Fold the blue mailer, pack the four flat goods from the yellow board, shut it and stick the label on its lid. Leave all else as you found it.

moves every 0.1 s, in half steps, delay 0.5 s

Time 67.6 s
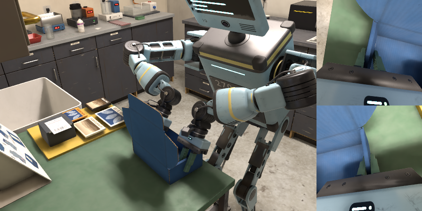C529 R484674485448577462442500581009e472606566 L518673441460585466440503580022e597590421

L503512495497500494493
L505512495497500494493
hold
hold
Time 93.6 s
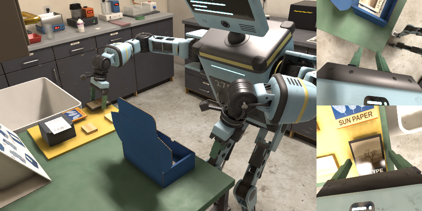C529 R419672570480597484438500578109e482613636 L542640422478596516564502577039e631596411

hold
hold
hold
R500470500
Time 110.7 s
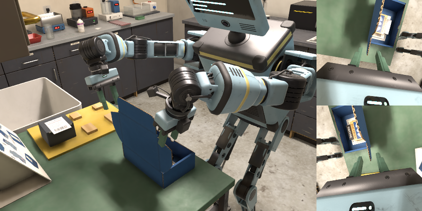C529 R457625475523594475424502435038e477597555 L504625420479594527576498564039e588592426

R500498500 L500498502500500500500
R500504502502500498478 L502504500500500498478
L498494500500500500500
hold
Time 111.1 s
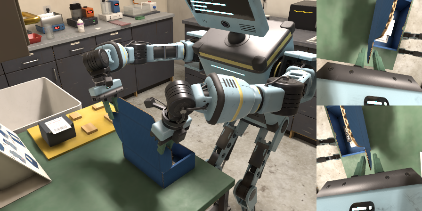C529 R460635472524594476424502435022e476602555 L502636422480594527577498564022e587596425

L500502500
hold
hold
R506500501500526502500 L503502506500472500500
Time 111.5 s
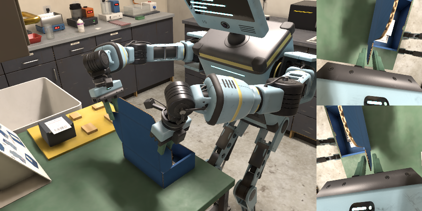C529 R460635472524594476424503435012e476602555 L502635422480594527577498564013e587596425

R511500505500554502500 L507500509500444500500
R515500504500564502500 L508500513498436500500e549478477
R514500502500564502500 L506500513500436500500
R514500502500564502500 L504500514500434498500
R516502502498566502500e495482521 L502500516498434500500
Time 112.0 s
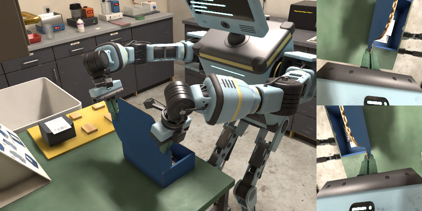C529 R460635472524594475422503437002e476602555 L502635422479594527575497566002e587596426

R518502500498566502500e500478516 L502500518498434500500
R518502498498564502500 L502500518498436500500
R518502498496564503500 L500500518498436502500e498464514
R518502496495564505500 L500502518499436504500e491462519
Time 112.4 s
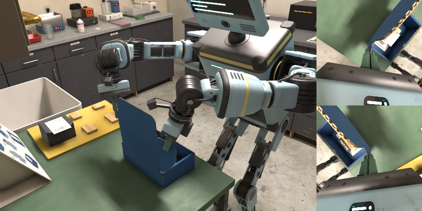C529 R463635474508594468402502480002e473601564 L504635425469594513535498594002e597593421

R520502495493564505500 L500502518497436506500
R520502497491562505500 L501502520497436508500
R522506501485556510500 L505506522494442515500
R525510505478548517500e504488497 L511510523489452522500
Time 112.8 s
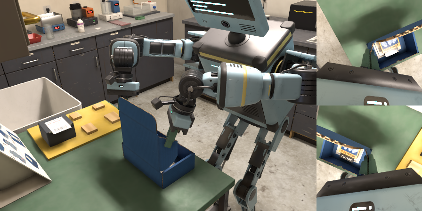C529 R467635474490594467404500529002e472598568 L505636428465594495487500599002e600587421

R530518516472532528500e498494512 L522516527478470531500
R534526524465514537500e491506525 L528524528471484538500
R532532528464502543500e489518524 L532532528465494541500
R532536528466498545500e489530510 L532536528463500539500
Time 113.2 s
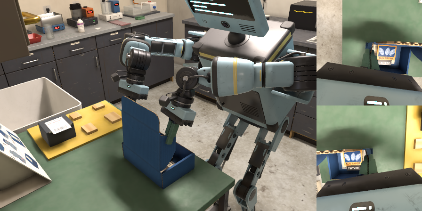C529 R471636474471591471429500570002e473594566 L505636432466591475442500582002e598580425

R528540524466498545500e492540489 L527540522461502538500
R525544521466496547500 L523542519461502540500
R521548517468496547500 L520546515459502540500e436588501
R518546516470496543500 L516542514463504535500e445602498
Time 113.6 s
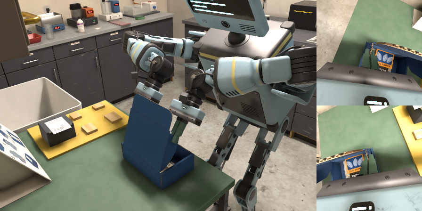C529 R477640478445572458443504582002e473594569 L510641438449572452428495569002e600575427

R513530508482496529500 L511528509475502522500e465574499
R506510503493498511500 L503510504491500507500e486530502
Le498502502
hold
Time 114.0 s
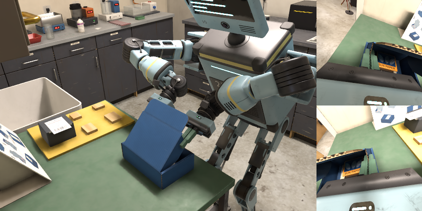C529 R483649483427537442439505579002e472602568 L516649443431537438432494573002e593582427

hold
R502496500504498499522 L498494500497500496522
R506496503506496499524 L503494504499502494524
R516496514511496494500 L516494512503502490500
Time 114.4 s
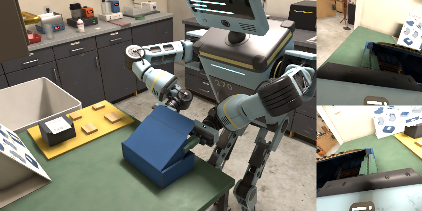C529 R485654485424518438438505578002e473610562 L518655445426518435434495575002e586597426

R524500525515498490509 L529498518508502485505e514478496
R528500530516498488500 L534500524509502481500
R524500531518496485500 L533502520511504480500
R493496533528490482500 L533500487523510477500
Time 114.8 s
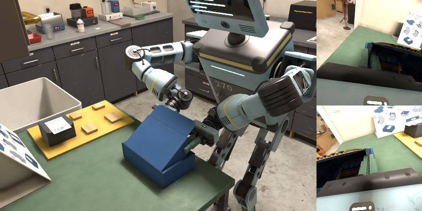C529 R485654485424519437437504578012e472610562 L518654445426519436434496575016e586597426

R459488538537482477500e484438619 L532494453533518473500e646452447
R446478536541478474509e495430640 L528492438539522474495e677464449
R443466526541474474500e509434622 L513494432541522476500e666498463
R443458512539472476508 L498494428539520478492e632520476
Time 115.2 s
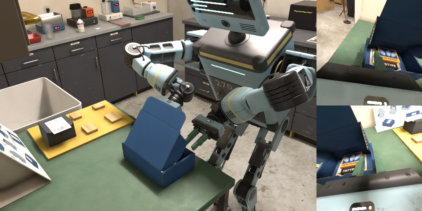C529 R491654490428531438435501576028e472608565 L525654450427531439435500576028e588593425

R458454500534470483500 L487498437538518483500e580512491
R475456493531472492500 L481502450534514485500e532500500
R483458492530472496500 L478504457530510486500e506504499
R488458489528472496507 L476508457530510486493e491516495
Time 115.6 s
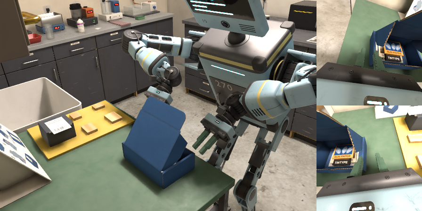C529 R482650498444559442425492565037e470597586 L531653440429557459445491583023e615586416

R494454487528470498500 L470512460532508483500e477532491
R500452486528468500500 L467516464534508483500e462540491
R500454486530468500507e503490461 L465520468536508483493e452552490
R502448484533464502500e501490451 L458518472536508483500e437554495
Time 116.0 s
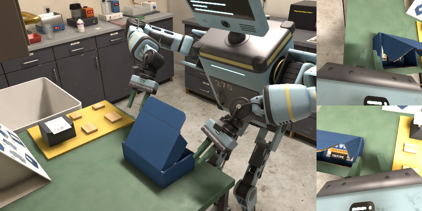C529 R474640498464579451411485542045e474584598 L527653426435575487453474584016e634588413

R503446479533460502500e508480442 L453524478538508485500e420550503
R511446474529458504500e516474441 L446528487539508487500
R537460463512456511500e514480456 L433532511537506493500
R566474449492454515496e510486470 L420536537534502499500
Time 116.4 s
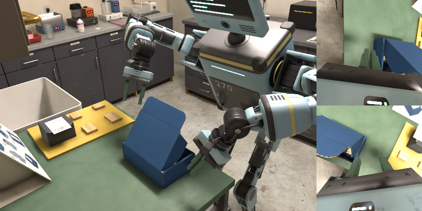C529 R473630495473587459404480520058e476579595 L521656418444582508453461579000e629594412

R583484440478454517500e505494481 L414536550531500502500
R592492435470454516500e502502484 L417538556527500502500
R592496435468456517500e501504482 L426534565516500502500
R596494432468454517495e501506476 L439526569
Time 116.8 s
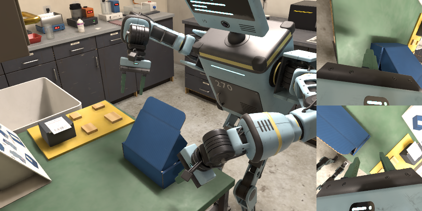C529 R476619490482594472404477486059e477575583 L510661415454582535453444568000e612605413

R596494434468454517500e500510470 L468512543
R589494439470458514500e502510467 L490502514
R554498464481476507500
R518500487492492501500
